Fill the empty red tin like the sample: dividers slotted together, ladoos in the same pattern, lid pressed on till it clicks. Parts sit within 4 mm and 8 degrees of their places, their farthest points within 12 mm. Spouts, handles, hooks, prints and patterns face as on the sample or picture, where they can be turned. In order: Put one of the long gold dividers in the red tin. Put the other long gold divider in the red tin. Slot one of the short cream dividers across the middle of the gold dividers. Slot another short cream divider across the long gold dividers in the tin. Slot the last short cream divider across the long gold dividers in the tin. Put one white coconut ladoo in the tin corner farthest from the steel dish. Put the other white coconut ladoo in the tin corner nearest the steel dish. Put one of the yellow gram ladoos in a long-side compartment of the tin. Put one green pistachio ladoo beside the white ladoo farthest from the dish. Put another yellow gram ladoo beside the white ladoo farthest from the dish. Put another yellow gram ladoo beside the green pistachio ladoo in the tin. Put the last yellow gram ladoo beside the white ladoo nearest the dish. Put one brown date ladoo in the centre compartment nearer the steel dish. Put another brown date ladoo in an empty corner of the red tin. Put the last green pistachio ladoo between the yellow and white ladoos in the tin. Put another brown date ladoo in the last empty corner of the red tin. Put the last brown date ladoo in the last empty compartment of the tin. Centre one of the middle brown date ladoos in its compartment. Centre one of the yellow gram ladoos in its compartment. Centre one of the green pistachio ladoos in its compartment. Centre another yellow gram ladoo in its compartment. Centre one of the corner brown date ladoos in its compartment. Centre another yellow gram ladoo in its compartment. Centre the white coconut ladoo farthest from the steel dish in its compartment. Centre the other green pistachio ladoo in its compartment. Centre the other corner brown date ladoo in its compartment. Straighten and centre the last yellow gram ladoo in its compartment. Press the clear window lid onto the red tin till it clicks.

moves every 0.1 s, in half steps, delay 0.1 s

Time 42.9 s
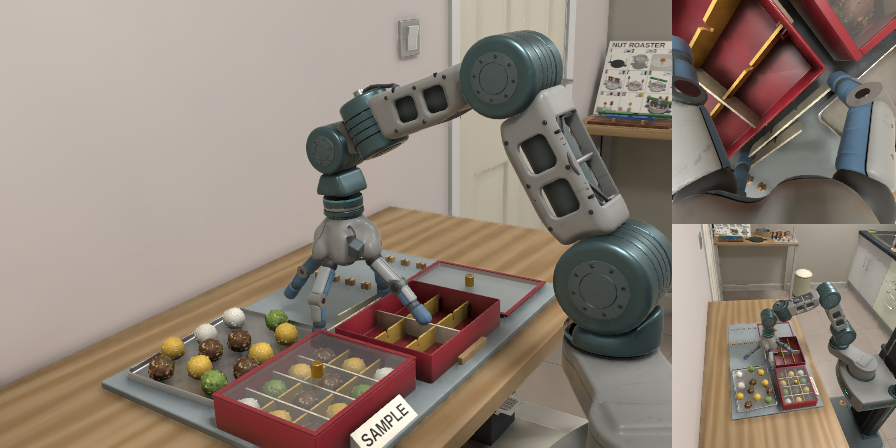C517 R502619513504600497419506559160t500374636i583500657m500624637r416500657e552526475

R500498500i489500502r514500503
R500484500i487500502r515500503
R500468500
R500458500
R500456500
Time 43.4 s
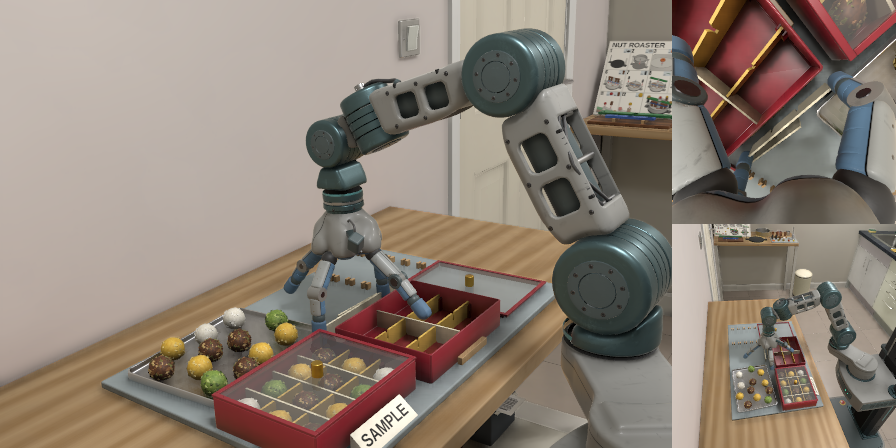C517 R502616514504600497419505559160t500374636i583500657m500624637r417500657e553525475

R500456500
R499456504500502500500
R490458521500514500500
R478464542500530500500e480516523
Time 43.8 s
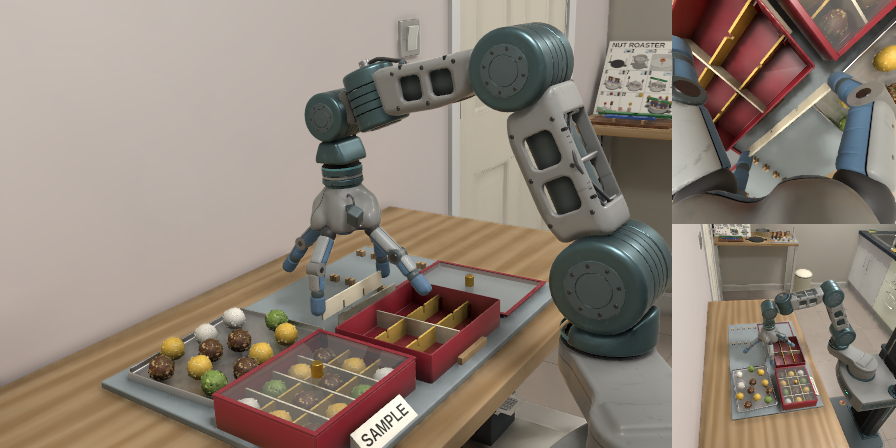C517 R502606514504600497420505559160t500374636i583500657m500624637r417500657e555524473

R468482560500542500500
R464496569500550500500
R461502574500552500500
R462506572500550500500
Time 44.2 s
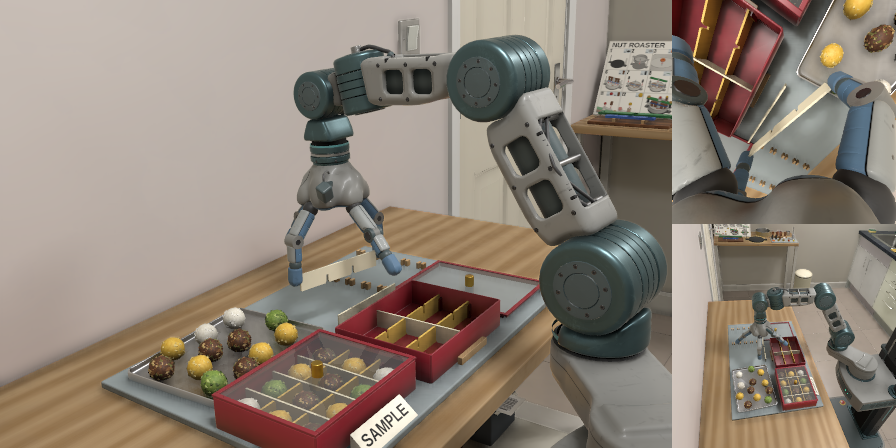C517 R496601525503600496440505580160t500374636i583500657m500624637r417500657e548529480

R471520555500540502500
R481536537502526502500
R492540518502512502500
R497538507
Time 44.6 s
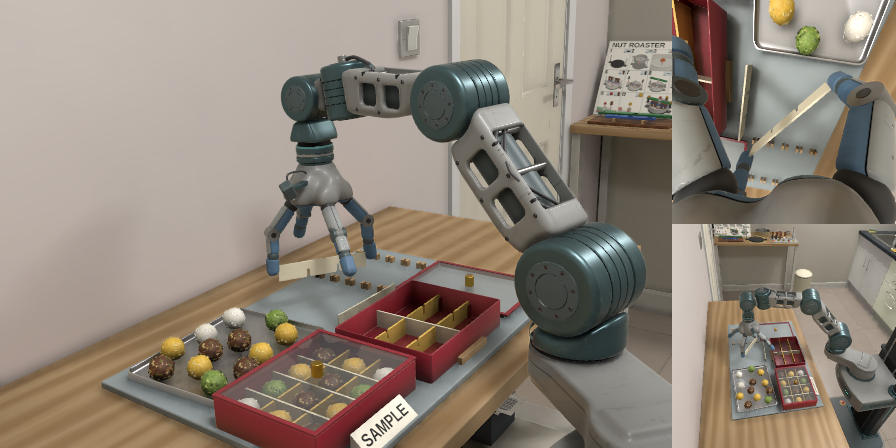C517 R490606537502600495466506594160t500374636i583500657m500624637r417500657e539536489

R500534500
R500534498500500500500
R500532500
R500528500
